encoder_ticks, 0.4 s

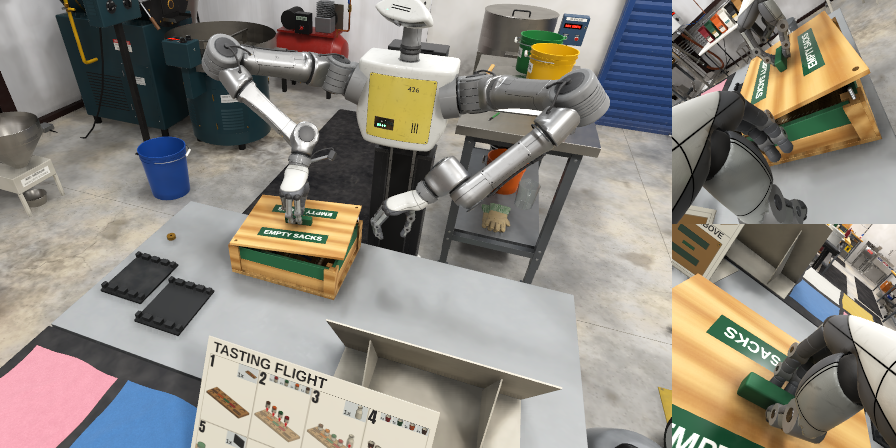R joints 96 68 -121 139 23 -61 117, 556 -179 159, 8 4 -100, 100 3 8, 13, tips 16 35 134, 26 64 135, 7 65 136, -11 46 60. L joints 104 62 -127 116 -39 5 130, 519 90 158, 3 -8 -100, -36 93 -8, 50, tips 13 -18 134, 25 -84 135, 7 -83 135, -11 -84 131. Torso joints 716. Base. Camera 1509 256 918, -76 -25 -60, -33 94 2
3143,2820,675,3626,2308,1357,3383,13,16,35,134,26,64,135,7,65,136,-11,46,60,3226,2758,600,3366,1603,2108,3530,50,13,-18,134,25,-84,135,7,-83,135,-11,-84,131,716,0,0,2048

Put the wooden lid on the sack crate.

3154,2812,665,3631,2312,1337,3407,0,14,58,126,25,56,132,5,51,129,-11,46,60,3227,2758,600,3366,1603,2108,3531,50,13,-17,134,25,-84,135,7,-83,135,-11,-84,131,716,0,0,2048
